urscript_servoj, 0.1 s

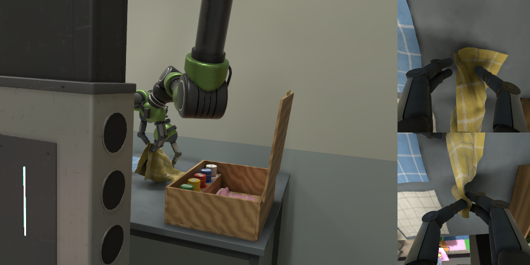R joints -36 12 89 32 -75 124, 486 121 929, 0 1 -100, 0 -100 -1, 0, tips 0 -2 140, 12 9 145, -12 10 145. L joints -1 23 59 40 -80 86, 624 138 837, 0 0 -100, 3 -100 0, 41, tips 0 30 145, 12 -28 146, -12 -29 146. Torso joints 753. Base. Camera -559 -438 1200, 92 35 -18, 36 -93 5
servoj([-0.6263, 0.2095, 1.5470, 0.5563, -1.3165, 2.1653]) # right
rq_move(255) # right
set_thumb([0.000, -0.002, 0.140]) # right
set_index([0.012, 0.009, 0.145]) # right
set_middle([-0.012, 0.010, 0.145]) # right
servoj([-0.0259, 0.3951, 1.0227, 0.7062, -1.3957, 1.5021]) # left
rq_move(171) # left
set_thumb([0.000, 0.030, 0.145]) # left
set_index([0.012, -0.028, 0.146]) # left
set_middle([-0.012, -0.029, 0.146]) # left
set_torso([0.753])
set_base([0.000, 0.000, 0.0000])

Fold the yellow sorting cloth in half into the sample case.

set_thumb([0.000, 0.011, 0.133]) # right
set_index([0.012, -0.004, 0.138]) # right
set_middle([-0.012, -0.004, 0.139]) # right
servoj([-0.0265, 0.4009, 1.0021, 0.7083, -1.3857, 1.4937]) # left
set_index([0.012, -0.029, 0.146]) # left
set_middle([-0.012, -0.029, 0.147]) # left
set_base([0.000, 0.000, -0.0001])
